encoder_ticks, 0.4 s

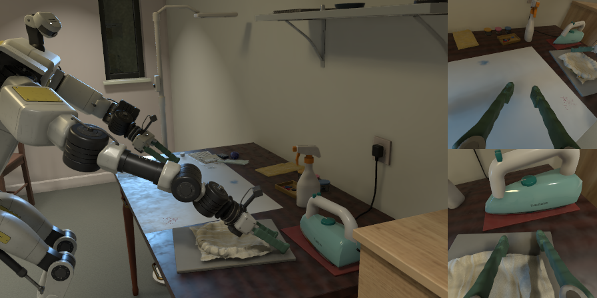R joints 85 56 -68 47 -21 7 -106, 785 -678 771, 77 2 -63, 2 -100 0, 65. L joints 85 3 -76 102 -40 -76 -80, 577 -154 883, 71 -38 -60, -47 -88 0, 40. Torso joints 376. Camera 334 -1779 1379, 25 93 -27, 96 -27 -3
3016,2684,1278,2582,1811,2127,843,65,3020,2078,1185,3213,1589,1185,1139,40,376

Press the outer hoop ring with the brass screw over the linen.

3085,2606,1231,2347,1781,2251,792,65,3021,2076,1185,3210,1589,1185,1138,40,376
